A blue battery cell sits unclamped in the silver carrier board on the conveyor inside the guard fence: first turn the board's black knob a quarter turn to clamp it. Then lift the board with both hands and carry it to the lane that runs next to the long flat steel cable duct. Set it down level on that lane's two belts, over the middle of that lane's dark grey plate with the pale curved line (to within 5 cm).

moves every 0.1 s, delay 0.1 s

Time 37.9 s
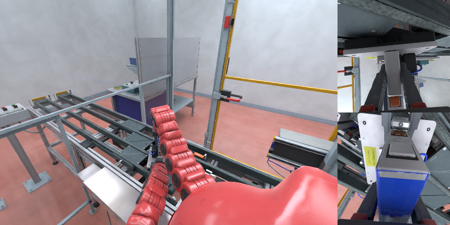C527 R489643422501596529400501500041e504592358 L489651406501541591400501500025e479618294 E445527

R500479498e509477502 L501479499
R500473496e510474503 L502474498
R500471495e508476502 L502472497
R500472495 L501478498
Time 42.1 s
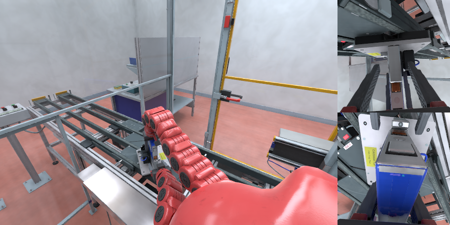C527 R475643414491596527405500467041e506586354 L483646389472541587405500469058e494630281 E445527

R498497497500493500500 L494461448496502499500
R496497498500488500500 L486460450493502498500
R495497499500483500500 L482463450492502498500
R494497500500481500500 L476465452492501498500
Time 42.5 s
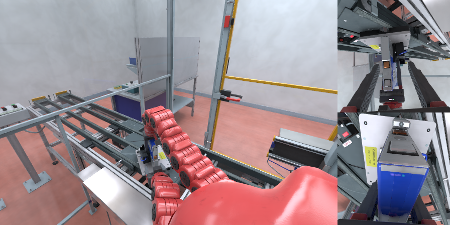C527 R473643415488596526409500458041e507586355 L480632372476547585404501473058e499627271 E445527

R493497501501480500500 L469469455492499498500
R490497500501480501500 L458474462492497498500
R488497501501479501500 L449477470493495499500
R485497501500480501500 L446483479494494499500
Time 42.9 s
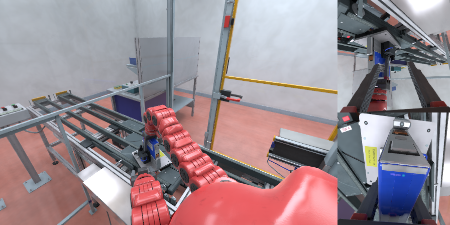C527 R471643416483596523421500439041e507585357 L467623358477554581404501471058e496620269 E445527

R481497500500480500500 L447486485495494499500
R478499501499481501500 L455491490496495499500
R475499504499484501500 L464493494497496500500
R473499506499487501500 L478496497
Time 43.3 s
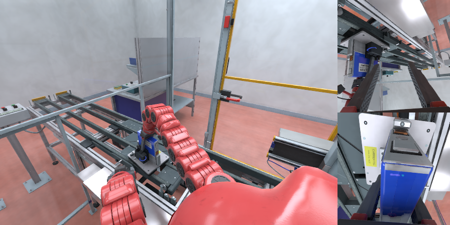C527 R465643418479596519436501423041e504582362 L451620355472558577406500466058e487616274 E445527

R472499506499490501500
R474499505500493501500e475495509 Le497499502
R478499504500495501500 L500499499
R486498502
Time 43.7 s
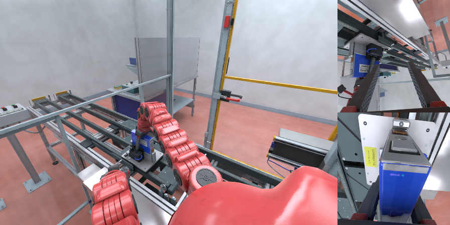C527 R457643420476596516444500417040e496579365 L448620355471559576406500465058e485616274 E445527

hold
hold
R497497499
hold
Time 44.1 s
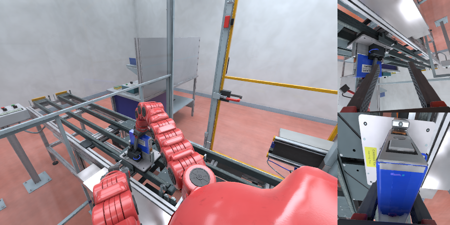C527 R456643420477596516445500417041e494578365 L448620355471559576406500465058e485616274 E445527

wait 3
L500499499
L500500499
hold
hold
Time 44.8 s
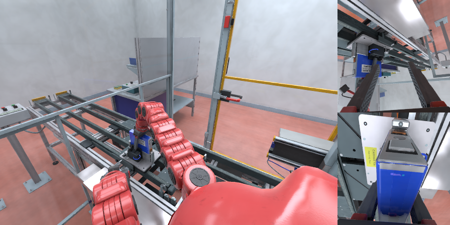C527 R456643420477596516445500417041e495578365 L448620355471559576406500465058e485616274 E445527

hold
R496500499501500501515e497507501 Le499500502
R496497499501500501513e498511500 Le499500501
R497490499503501504500e505517498 Le499501501
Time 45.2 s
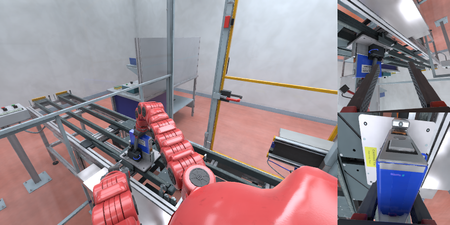C527 R455643421476596516445500417049e494579365 L449620355472559576406500465058e485616274 E445527

R501485498505503507500e517518494 Le499501501
R509484495508502511500e531529486 L501498499e498501501
R513486491510501515500e535542477 Le497500500
R518491487511500518500
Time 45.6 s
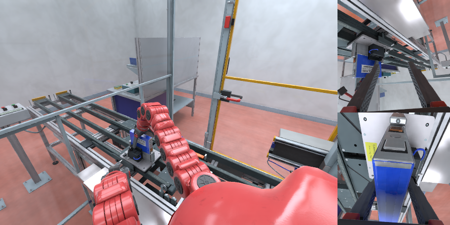C527 R457639420467591524443502418054e502588361 L449620355472559576406500465058e485617275 E445527

R521493484511500518500
R525496484510500517500
R527501483510501516500
R528508482508501515500e490541469
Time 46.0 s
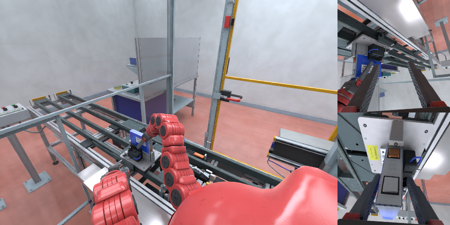C527 R464637415450579536443501418054e504606347 L449620355472559576406500465058e485616275 E445527

R524520484508501513500e491545474 Le499500500
R519531487507500511500e498548480 Le500500500
R512536492506500508500
R506532496504500505500
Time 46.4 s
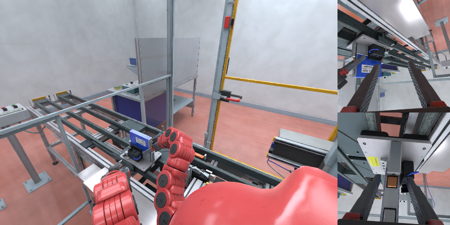C527 R471645410439567543443500418054e502622339 L449620355472559576406500465058e485617275 E445527

R501521497502500503500
R501510498 L500499498
hold
hold
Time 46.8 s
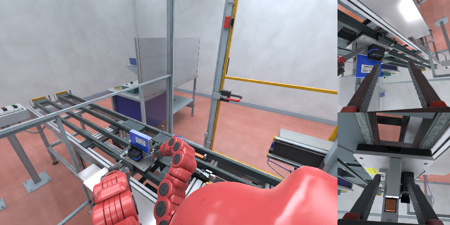C527 R471651410437564544443500418054e503627336 L449620355471559576406500465058e485617275 E445527

hold
R498507502
R495514505500499500460
R496514505500499500460
R499506502500499500460
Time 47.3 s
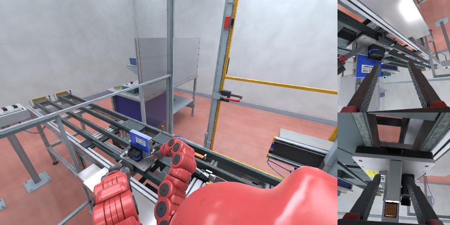C527 R470655411437565543443500418052e504628337 L449620355472559576406500465058e485617275 E445527

R500500499500500500460
R500499498500500500469 L500498498
hold
hold
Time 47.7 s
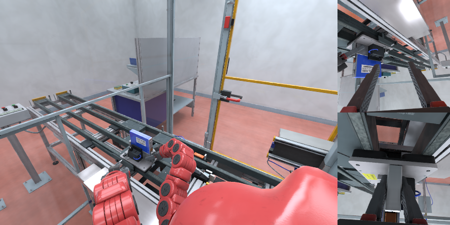C527 R470656412436565542444500417025e504629338 L449620355472559576406500465058e485617275 E445527

hold
R500499500
R496499503
R490498506
R482498512
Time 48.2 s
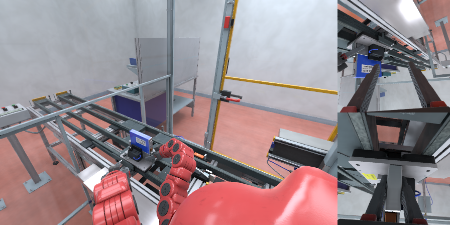C527 R469656413437565542444500417025e504629339 L449620355471559576406500465058e485617275 E445527

R475498517
R472498519501501500500
R473498517
R478498513501501500500
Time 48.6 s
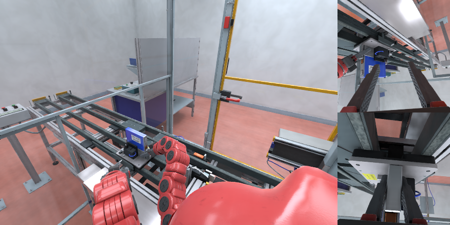C527 R460656419438565543443500418025e503626342 L448620355471559576406500465058e485617275 E445527

R485498508
R491498504
R496498501501500500533
hold
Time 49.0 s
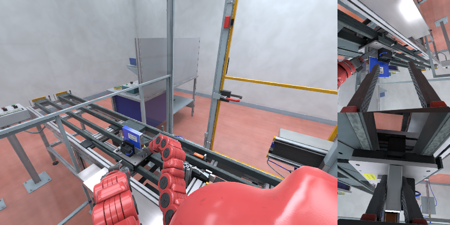C527 R456656421438565544443500418025e503625344 L448620355471559576406500465058e485617275 E445527

hold
hold
hold
hold
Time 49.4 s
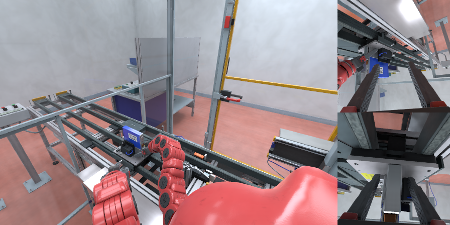C527 R456656421438565544443500418058e503625343 L449620355472559576406500465058e485617275 E445527

hold
R500498499
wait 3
Re500504504
Re500508506
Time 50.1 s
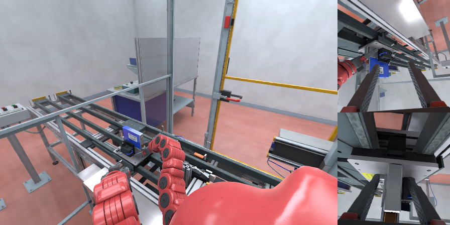C527 R456656421438565544443501418058e502625343 L449620355472559576406500465058e485617275 E445527

Re501511506
Re502512507
Re504515508
Re504516508
Re508521511
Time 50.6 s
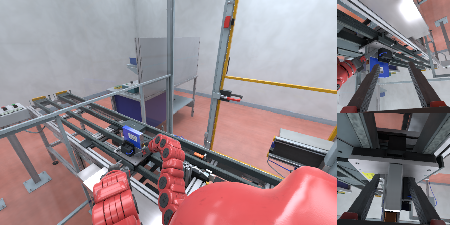C527 R456655421438565544443501418058e502626344 L449620355472559576406500465058e485616275 E445527

Re511523512
Re514525514
Re517526515
Re521527516
Re524528517
Re528528518
Re531528519
Re535528520
Re538527520
Re541525520
Re544524520
R501497498e547522520
R507491493e553521518 Le499500501
R515483488e549525516 Le499500501
R526470481e555524514
R529460475502503498500e567519512 Le498500500
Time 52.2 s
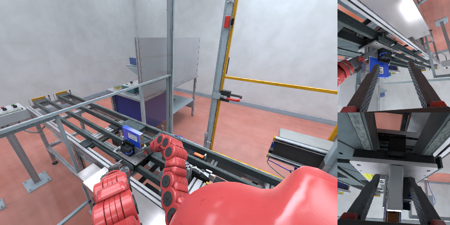C527 R459653420435564541445497417058e506626345 L449620355471559576406500465058e485616275 E445527

R532452474503506496500e579501506
R538440470503508496500 L501498500
R543427462504510495500 L501500498
R548417460505513494500e577454488
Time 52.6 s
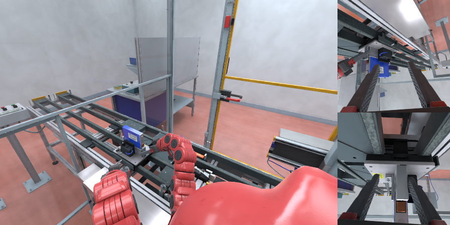C527 R469649419436563544439494421060e521632347 L449620355472559576406500465058e486616275 E445527

R540425461503513494500e564449485
R527447469501511496500e544455487 L501498498
R513472483
R504490496499502500500 L498499499
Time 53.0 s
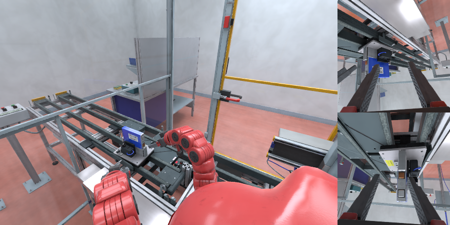C527 R481627409448564556427501431058e538617343 L449619355472559576406500465058e484616276 E445527

hold
hold
R501498498
L501498498
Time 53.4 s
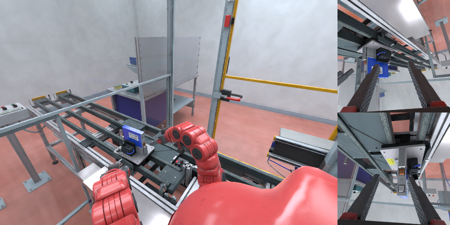C527 R482625409448565556427500432058e539615343 L449619355471559576406500465058e485615275 E445527

L500499498
R498502500500498500500 L496499497500499500500
R493508503500495500500 L489499495500498500500
R487516506500490500500 L480498492501497500500
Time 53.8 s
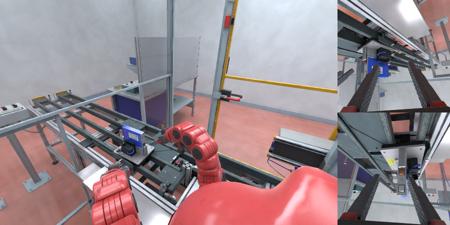C527 R482626409447565555428500431058e538616343 L448619355471559576407500464058e484615275 E445527

R481525510501486500500 L471499489501496500500
R476531513501485500500 L465499488501495500500
R473535515501486500500 L463498487501495500500
R471536515501488500500 L463498487501495500500
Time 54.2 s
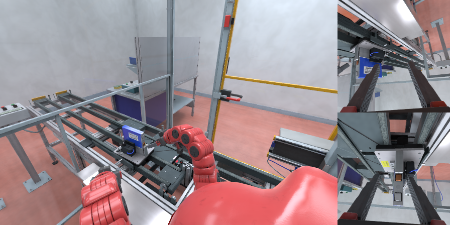C527 R475635413439564546440500420058e532621347 L438619352468558575408500460058e478617275 E445527

R470536515501491499500 L463498486501495500500
R473532512 L467499488500495501500
R478525509501497499500 L473499490500496501500
R486515505 L482499493
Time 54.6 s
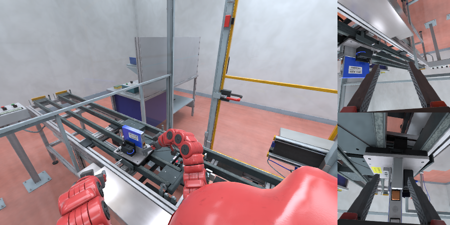C527 R466647419435565539448499414058e524626350 L426619348463557573411500455058e472617275 E445527

R493506502 L491498495
hold
R500499499
hold
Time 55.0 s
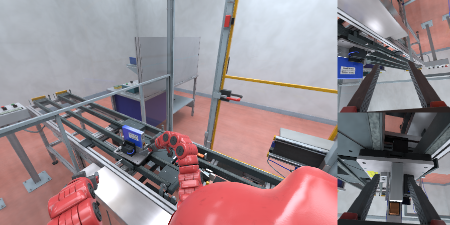C527 R463650420434565539449500414058e522627350 L423618347462557573411500454058e470617275 E445527

hold
hold
R497502500
R494505502
R491508504
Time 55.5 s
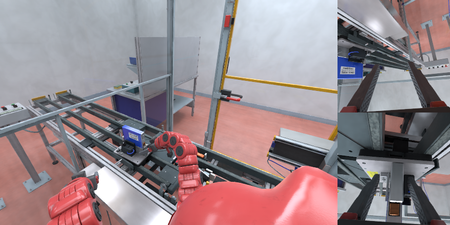C527 R462651421434565539449500414058e521627350 L423618347462557573411500454058e470617275 E445527

R491508504
R493505503
R497501501
hold
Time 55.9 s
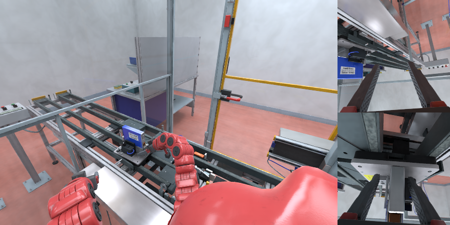C527 R459654422434565539449500414058e518628351 L423618347462557573411500454058e470617275 E445527

R500498499500500500460
R500498499500500500460
R500498499500500500460
R500498499500500500460
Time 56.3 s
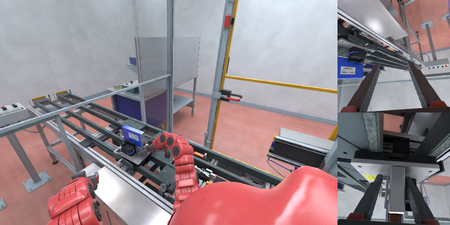C527 R459654422434565539449500414033e518628351 L423618347462557573411500454058e470617275 E445527

R501498499500500500467
hold
hold
hold
